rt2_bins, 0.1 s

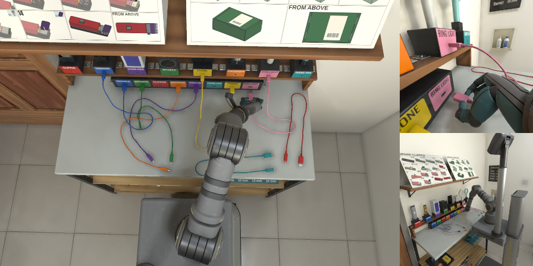R 569 -186 30, 73 1 -69, 0 -100 0, 7, tips 15 25 91, 15 50 92, 5 38 52. Base. Camera 86 -4 1145, 29 1 -96, 2 -100 0

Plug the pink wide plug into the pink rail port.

0 131 128 128 124 128 131 255 128 128 128 128 128 128 128 128 128 128 128 128
